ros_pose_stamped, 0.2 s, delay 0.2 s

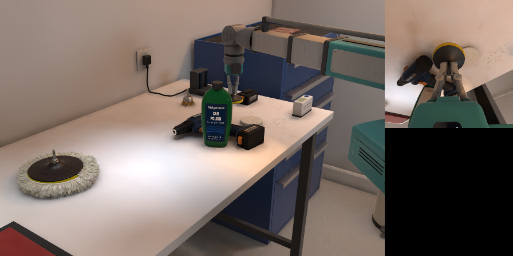R 657 374 909, 0 0 -100, 0 -100 0, 5. Camera -761 725 1388, 91 -13 -39, -14 -99 0
pose: {position: {x: 0.6565, y: 0.3742, z: 0.9092}, orientation: {x: 1.000, y: 0.001, z: -0.002, w: 0.000}}
gripper: {position: 0.0050}

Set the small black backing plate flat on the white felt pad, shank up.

pose: {position: {x: 0.6168, y: 0.3175, z: 0.9095}, orientation: {x: 1.000, y: 0.001, z: -0.003, w: 0.001}}
gripper: {position: 0.0000}
